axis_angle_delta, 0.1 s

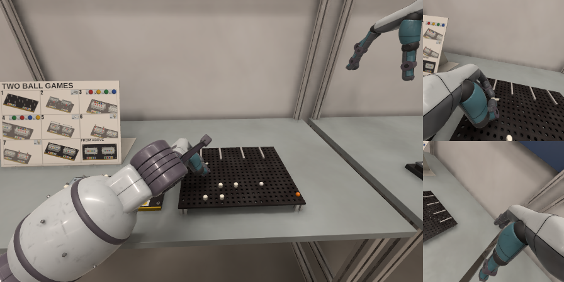R 603 -676 1138, 0 0 -100, 100 0 0, 119, tips 21 -14 152, 30 130 154, 6 130 155. L 722 -203 864, 15 -62 -77, -99 -11 -11, 0, tips 24 -43 133, 27 -69 136, 8 -54 84. Base. Head -23 31. Camera 262 -35 1247, 79 -34 -52, -39 -92 0

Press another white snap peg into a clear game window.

right position: 0.0 0.0 0.0; thumb: 0.0 0.0 0.0
left position: 0.0 0.0 0.4; rotation: 0.67 -0.46 -0.58 9.4; gripper: 0.1; thumb: 0.0 -0.2 -0.1; index: 0.0 0.2 -0.1; middle: 0.0 0.0 0.0
base: 0.0 0.0 0.0
